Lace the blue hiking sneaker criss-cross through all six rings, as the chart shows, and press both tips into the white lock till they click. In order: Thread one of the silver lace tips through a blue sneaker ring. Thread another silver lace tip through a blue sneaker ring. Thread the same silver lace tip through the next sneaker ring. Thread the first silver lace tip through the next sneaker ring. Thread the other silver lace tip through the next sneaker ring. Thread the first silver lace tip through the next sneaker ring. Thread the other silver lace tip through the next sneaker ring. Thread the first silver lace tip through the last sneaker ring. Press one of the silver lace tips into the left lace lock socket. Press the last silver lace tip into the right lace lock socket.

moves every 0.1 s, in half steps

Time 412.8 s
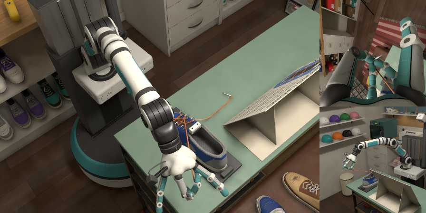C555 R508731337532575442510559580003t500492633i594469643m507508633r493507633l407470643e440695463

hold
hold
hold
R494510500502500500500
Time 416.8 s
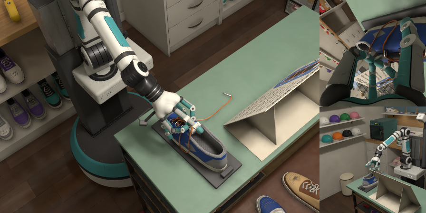C555 R508745401565564459554499584003t500492633i594469643m507508633r493507633l407470643e416676509

hold
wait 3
R498500500
R496504502500502500500
R492508504506504500500
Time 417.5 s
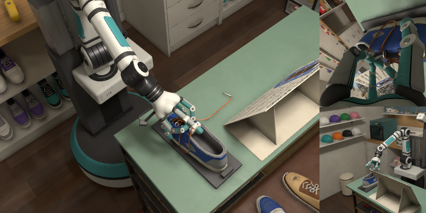C555 R508746401564564459555498583003t500492633i594469643m507508633r493507633l407470643e416676510

R490510505512504501500
R492512502516502505500
R494510500520502509500
R496508500525504511500
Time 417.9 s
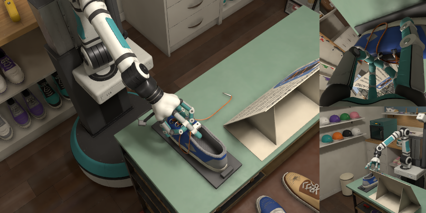C555 R507748402560573467557490581003t500492633i594469643m507508633r493507633l407470643e417676507

R498506500525504511500
R498502498516502507500
R498500498510500503500
R496500500506500502500
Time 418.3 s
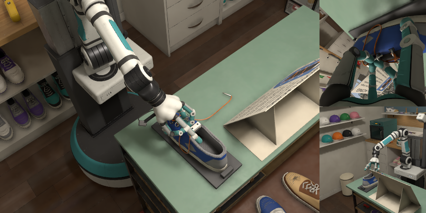C555 R507749402556579475559483579003t500492633i594469643m507508633r493507633l407470643e420676503

Rt500503498i501500499m497497498r503497498l498500499
Ri503499498l496499498
Ri504499497l495499498
Ri504499498
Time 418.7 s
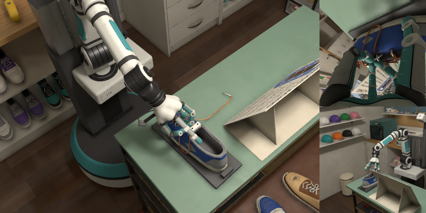C555 R506750402556579475559483579003t500492633i596468641m506508634r493507634l403469641e420676502

Ri503499498l498499499
Rl499499499
Ri501500499
hold
R500500500502500502500
R500500500506500504500
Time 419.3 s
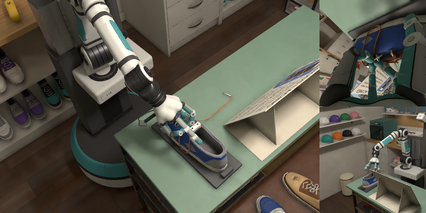C555 R507750402555580476560482578003t500492633i599468639m506508634r493507634l401468640e420676502

R500502500508500504500
R500502500508500504500
hold
hold
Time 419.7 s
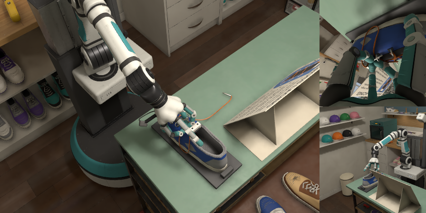C555 R507750402553582480560480578003t500492633i599468639m506508634r493507634l401468640e422677500

Rt500501498i504499498m499499498r502499498l496499498
Rt500497499i508497495m501501498r500502498l491497493
Rt500494500i510497492m502503499r499504499l488496491
Ri510497492m502503500l490497492
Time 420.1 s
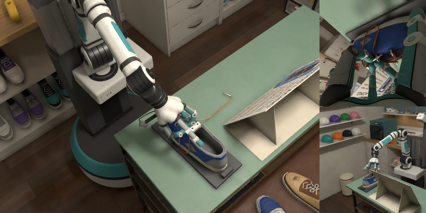C555 R507750402553582480560480577006t500489632i606465635m507509632r493508632l393465634e422677500

Rr499503500
Rm501502500
R498498502
R500498504m501501500
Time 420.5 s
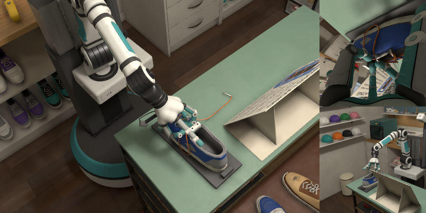C555 R507751403553582480560480577012t500486633i613463629m508512632r492511632l387463629e422677500

hold
hold
hold
hold
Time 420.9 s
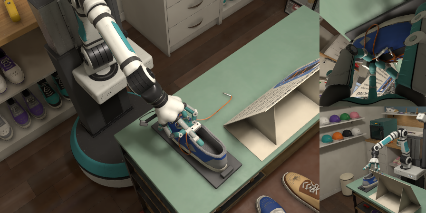C555 R507751403553582480560480577013t500486633i613463629m508512632r492511632l387463629e421677500

hold
hold
hold
hold
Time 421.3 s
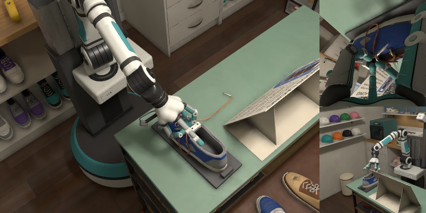C555 R507751403553582480560480577013t500486633i613463629m508512632r492511632l387463629e421677500

R498498500
hold
hold
hold
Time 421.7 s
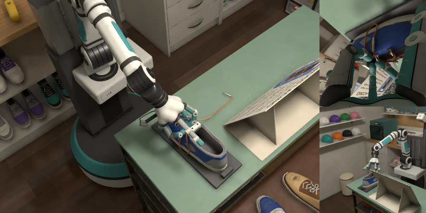C555 R507750403553582480560480577013t500486633i613463629m508512632r492511632l387463629e422677500

hold
hold
hold
hold
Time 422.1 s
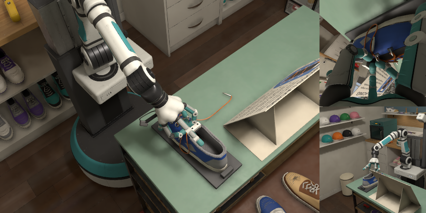C555 R507750403553582480560480577013t500486633i613463629m508512632r492511632l387463629e422677500

hold
hold
hold
hold
R500498502498500502500
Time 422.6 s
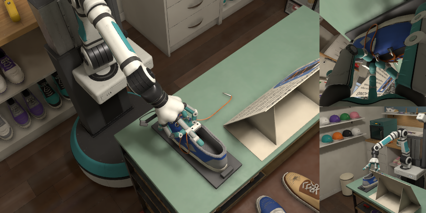C555 R507751403553582480560480577013t500486633i613463629m508512632r492511632l387463629e422677500

R502500504492500504500
R502502506486500509500
R502504508485502513500
R502504506483506515500r499501501
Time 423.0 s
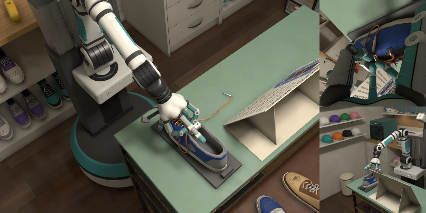C555 R508751404547584471562493578012t500486633i613463629m508512632r493511632l387463629e421676502

R502504502481508515500
R500502500485508513500
R500500500490506509500
Rr497501502
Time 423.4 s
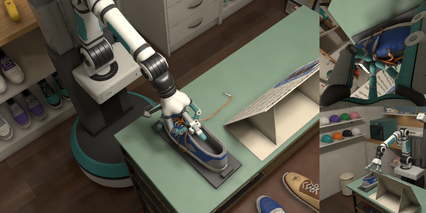C555 R508752404538584461565505575012t500486633i613463629m508512632r493511632l387463629e420676504

hold
hold
Rt500504499m498497500r500498501
Rt500506500r501496501
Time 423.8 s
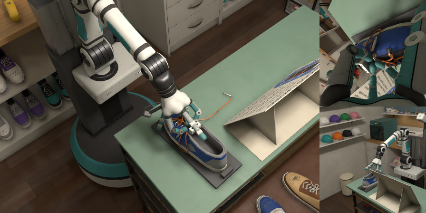C555 R508752404538584461565505575011t500486633i613463629m508511632r493511632l387463629e420676504

Rm497496501r502496501
Rt500503500m497496500r502495500
Rt500500499m496496499r503494500
Rt500499499m495495501r504494501
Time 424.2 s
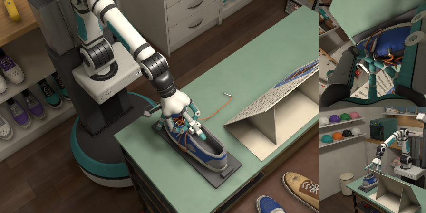C555 R508751404538584461566505575003t500490633i613463629m507507633r495506634l387463629e420676505

Rm495495501r505494500
Rm494495501r505495499
Rm494496499
Rt500502499m496500498r504499498
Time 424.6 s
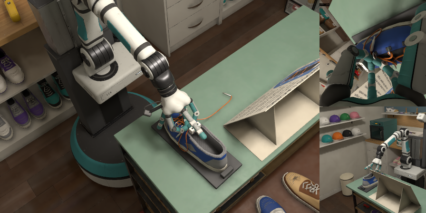C555 R508751404538584461566505575000t500489633i613463629m506502635r494502636l387463629e420676505

Rt500504497i497501503m495499496r506498496l503501502
Ri494502506l506502505
Ri493502506l506502505
Ri493502506l506502505
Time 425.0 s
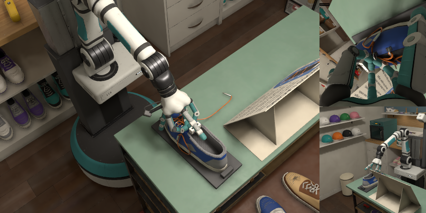C555 R508751404538584461565505575000t500490632i608465634m506502634r495502635l392465633e420676505

Ri494502505l506502505
Ri495502504l506502505
Ri497501502l506502504
hold
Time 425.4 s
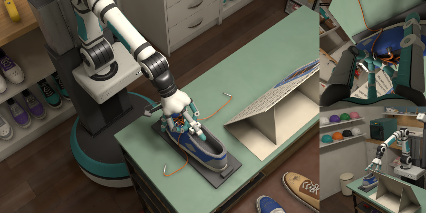C555 R508751404538584461565505575000t500490632i601467639m506502634r495502635l400468640e420676505

Ri499500500
Ri497501502l504501502
Rt500505496i497501502m493496495r507496495l504501502
R496500498t500507495i495502503m492495493r508494493l505502503
R492494500504498498500t500507495l505502503
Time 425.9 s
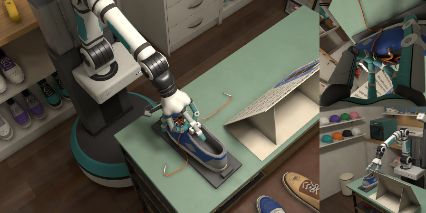C555 R508751404538584461565505575000t500490632i599468640m506502634r495502635l405469642e420676505

R488484503506496496500i496501502l505502502
R482476503510492493500i496501502m492494493l504501502
R474470501518488491500i495501502
R472470493520490493500i496501502
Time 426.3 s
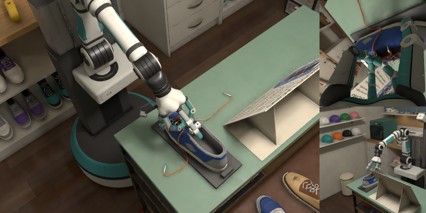C555 R505747405544584470561496579000t500491632i593470643m506502634r495502635l410471645e419676505

R471474485516492495500i496501502
R475480485512494499500t500505496i494502503m493496495r507496495l504501502
R481486489508496502500t500501499m496500498r504499498
R490492493i502499499l497499499
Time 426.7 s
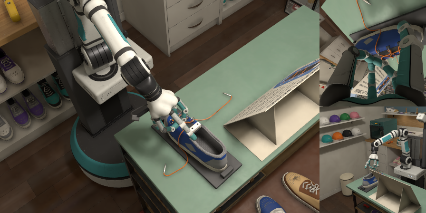C555 R500743402547586480558488581000t500491632i588471646m506502634r495502635l412471646e420676502

R496496498502500500500t500501499i508497496m496499498r503499498l492498496
Ri511497494m496499498l490497494
Ri509497495l491497495
Ri507498496l493498496
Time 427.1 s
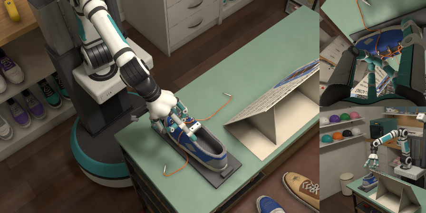C555 R500742402546587481557487581000t500490632i595469642m507503635r494502635l405469642e420676501

hold
Rm497499498
Rl499499499
Ri501500499m498498498r503498498
R489502491504506502500t500500499i502499498m499500498r501500498l498499498
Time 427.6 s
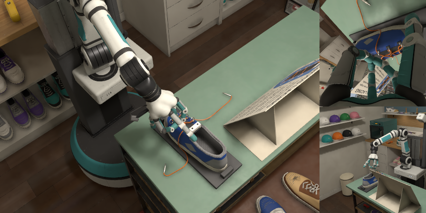C555 R499742402546587481558487581000t500490632i600467639m507503635r494502635l399467639e420676502

R479508473512518503500t500497500i507498495m502504498r498505498l493498495
R463518448522534507500t500494500i510497492m506510500r493512501l489497492
R446526427531550510500t500493501i510497492m506510500r493512501l490497492
R448536421533560514500m503508500r496507499
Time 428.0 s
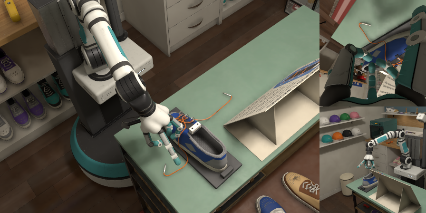C555 R492746391537591485576479561014t500485632i609465632m511510634r489511635l389464631e424678492

R462546428529562519500m500504499
R489560440525562523500
R514572453521564527500r501501499
R524568469515556525500m499500500
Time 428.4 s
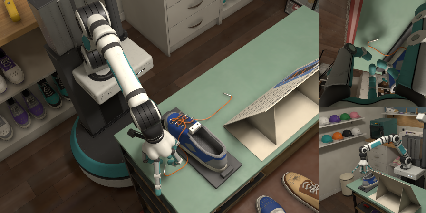C555 R489762377512599493599488509019t500483633i612464630m511514633r489514633l388464630e433687473

R521548481509540518500r501500500
R509524489505522510500
R502508496500508504500m499500500r501500500
hold
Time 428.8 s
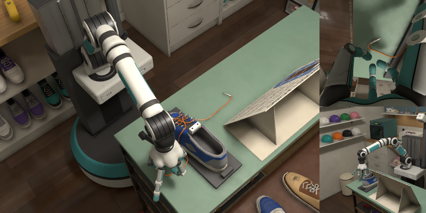C555 R491767375505600494600495494019t500483633i612464630m510514633r490514633l388464630e439692467

hold
hold
R494506502502502500500t500502500m499499500r501498500
R490514505502506502500t500502499i499500501m499499499r501498499
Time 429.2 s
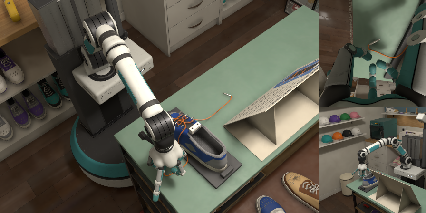C555 R490768375504600495600495492017t500484632i612464630m510513633r490513633l388464630e439692467

R484526509504510504500t500501500i501500500m499499500r501499500
R479534511506512504500t500501499m499499499r501499499
R478536509506512504500t500503498i497501502m498497498r502498498l502501502
R484532509504510504500t500501500i499500500m500499500r500499500l500500499
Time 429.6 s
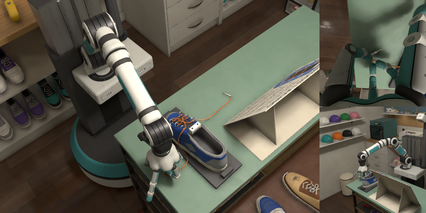C555 R486776377501600499599499484013t500486631i610465632m508512631r492512631l389464631e439692466

R492526504t500502499i499500500m499499499r501498499l501500501
R496518502t500499501i504499496m501501501r499501501l498499498
R498510502t500499501i504499497l496499496
R498504500l497499497
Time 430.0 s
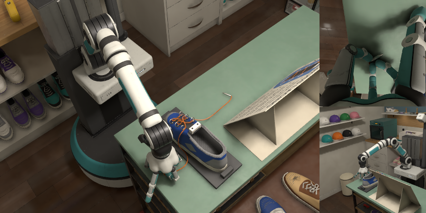C555 R486779377500600499598499483013t500486632i608465633m509512632r491512632l388464630e439693465

R498502500
Ri503499497
Rt500501501m499499501r500500502
Rt500504500m497497500r502497501
Rt500505500m497496500
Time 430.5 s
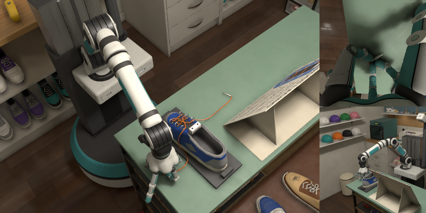C555 R486780377501600499598499483010t500487632i613464629m508511633r492510632l389464630e439693465

Rt500505500m497496500r503496500
Rt500505500m497496500r503496500
Rt500505500m497496500
Rt500499500m499500500r504496501
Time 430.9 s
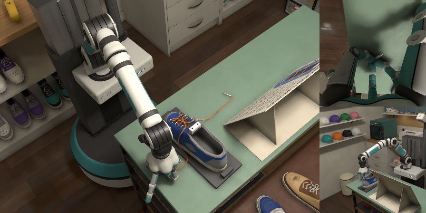C555 R486779377501600499598499483004t500492634i613464629m507508634r493508634l389464630e439693465

Rt500499499m500500499r505495501
Rt500503497i499500501m497497497r503498497l499500499
Rt500506497i495502505m496496497r503498496l502501502
Ri494502505m495496496l505502504
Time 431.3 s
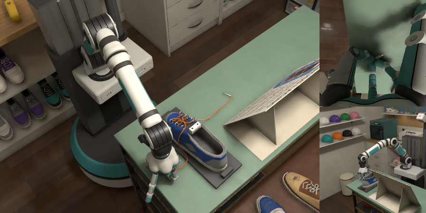C555 R486779377501600499598499483003t500491633i611464631m507509634r495507633l390464632e439693465

Ri494502505l506502505
Ri494502505m496495496l505501504
Ri494502505l502500502
Ri494502505
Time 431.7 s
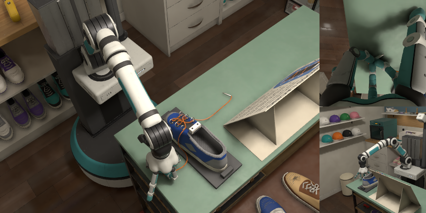C555 R485779377500600499598499483003t500492633i607466635m507509634r494507633l398466638e439693465

hold
R500498502500500500500i496501503l501500500
R500490502i496501503l502501501
R500478500l503501502
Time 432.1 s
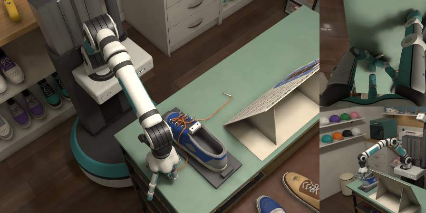C555 R486778377500600500598500483003t500492633i603466637m507509634r494507633l399467639e439693465

R498466500i498501502l505502503
R498470502
R498482502
R498492500l503501502
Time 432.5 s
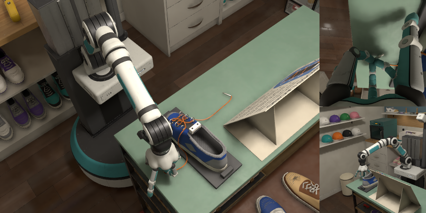C555 R486773377500600500598500483003t500492633i601467639m507509634r494507633l404469641e438692466

R498496500
hold
hold
R502488500496492496500
R506476500490480493500
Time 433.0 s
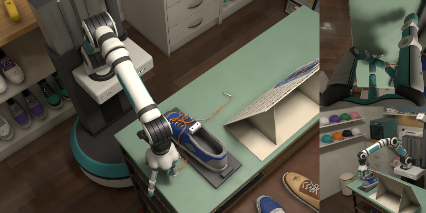C555 R486772377501600498599498485003t500492633i600468640m507509634r494507633l406469643e438692467

R508460502481468487500
R512450501475460483500
R514442501469452484500
R518438505467450486500
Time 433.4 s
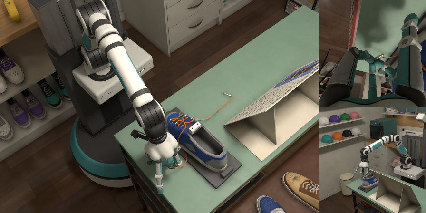C555 R489762377515597483598488517003t500492633i600468640m507509634r494507633l406469643e433685476

R519436519467454486500
R520438533467458486500
R520442545469462486500
R523448551473466485500
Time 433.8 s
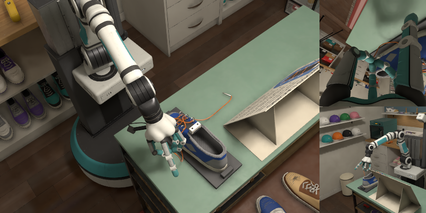C555 R495748383533588467585487551003t500492633i600468640m507509634r494507633l406469643e425679491

R525458553471466485500
R527470551469466484500
R531482550471468481500
R530492546471472481500
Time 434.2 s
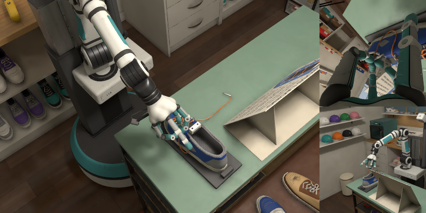C555 R502741394553575460568491573003t500492633i600468640m507509634r494507633l406469643e418676505

R526502537475480485500
R519508527483486489500
R515510517492492494500
R509512510
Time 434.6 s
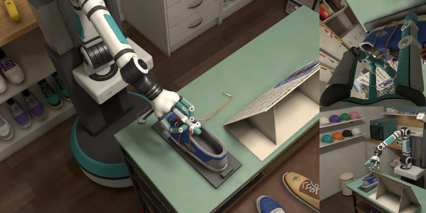C555 R507742400563564456559497581003t500492633i600468640m507509634r494507633l406469643e415676510

R504510504
R502508502
hold
hold
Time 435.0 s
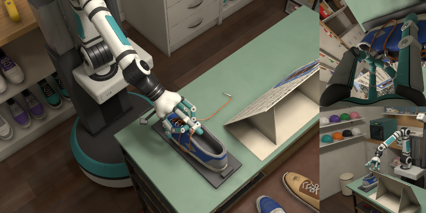C555 R509744401563564457559497581003t500492633i600468640m507509634r494507633l406469643e416676510

hold
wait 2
R496500502502500498500
R496502502
R492506502504500498500
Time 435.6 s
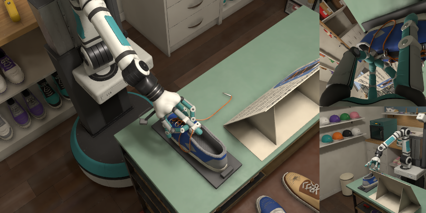C555 R508745401564564457559496581003t500492633i600468640m507509634r494507633l406469643e416676510

R490510505510500499500
R492512504514502499500
R494512502514502501500
R492510500516502503500
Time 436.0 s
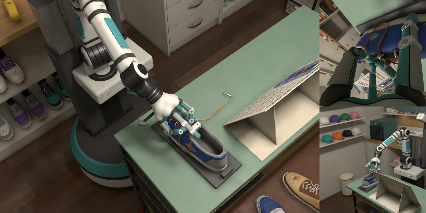C555 R507748402563569463560488579003t500492633i600468640m507509634r494507633l406469643e416676508

R492508502516502505500
R494506502512502505500
R498504500506500504500
R498502500
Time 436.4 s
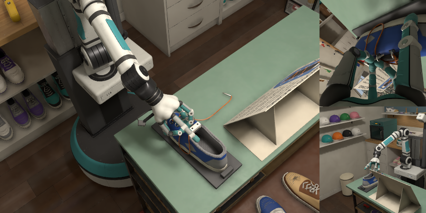C555 R506750402560573468561483578003t500492633i600468640m506509634r494507633l406469643e418676506

R498500500502500500500t500503498i502499498m497496497r502498498l499500499
Ri503499497r502498497l498500498
Rt500504497m497495496
Ri504499497r503498497l499500500
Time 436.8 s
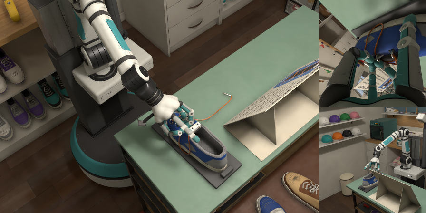C555 R506750402560573469561483577003t500492633i599468641m506509634r494507633l404469642e418676506

Rt500503498m497496497l499499500
Ri506498496r502499498l498499499
Rl497499498
Ri506498495l496499497
